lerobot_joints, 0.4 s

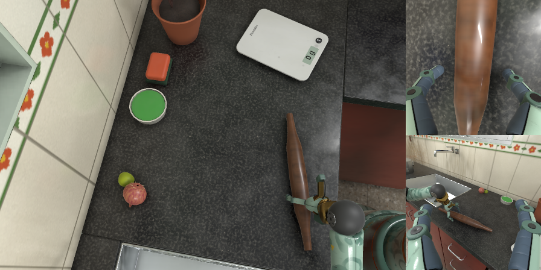R joints 42 25 4 129 101 -79 68, 331 -69 1179, 18 98 -7, 97 -16 17, 83, tips 0 -50 96, 0 49 97. L joints -8 44 3 139 36 -90 85, 313 240 879, 46 -4 -89, -52 -82 -24, 61, tips 0 36 96, 0 -36 96. Torso joints 375. Camera 296 502 1733, 31 -17 -93, -57 -82 -4
{"right_j1.pos": 41.7, "right_j2.pos": 24.7, "right_j3.pos": 3.9, "right_j4.pos": 129.4, "right_j5.pos": 100.7, "right_j6.pos": -79.0, "right_j7.pos": 67.8, "right_grip.pos": 100, "right_thumb_x.pos": 0.0, "right_thumb_y.pos": -49.5, "right_thumb_z.pos": 96.4, "right_index_x.pos": 0.0, "right_index_y.pos": 49.0, "right_index_z.pos": 96.9, "left_j1.pos": -8.3, "left_j2.pos": 44.0, "left_j3.pos": 3.4, "left_j4.pos": 139.4, "left_j5.pos": 36.2, "left_j6.pos": -89.7, "left_j7.pos": 85.2, "left_grip.pos": 73, "left_thumb_x.pos": 0.0, "left_thumb_y.pos": 36.0, "left_thumb_z.pos": 96.1, "left_index_x.pos": 0.0, "left_index_y.pos": -35.6, "left_index_z.pos": 96.4, "t1.pos": 374.8}

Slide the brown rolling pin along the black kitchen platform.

{"right_j1.pos": 41.8, "right_j2.pos": 24.7, "right_j3.pos": 3.9, "right_j4.pos": 129.3, "right_j5.pos": 100.7, "right_j6.pos": -79.0, "right_j7.pos": 67.8, "right_grip.pos": 100, "right_thumb_x.pos": 0.0, "right_thumb_y.pos": -49.5, "right_thumb_z.pos": 96.5, "right_index_x.pos": 0.0, "right_index_y.pos": 49.0, "right_index_z.pos": 96.9, "left_j1.pos": 1.5, "left_j2.pos": 50.0, "left_j3.pos": 6.0, "left_j4.pos": 143.7, "left_j5.pos": 47.9, "left_j6.pos": -99.4, "left_j7.pos": 91.5, "left_grip.pos": 87, "left_thumb_x.pos": 0.0, "left_thumb_y.pos": 41.9, "left_thumb_z.pos": 96.1, "left_index_x.pos": 0.0, "left_index_y.pos": -41.8, "left_index_z.pos": 96.4, "t1.pos": 374.3}
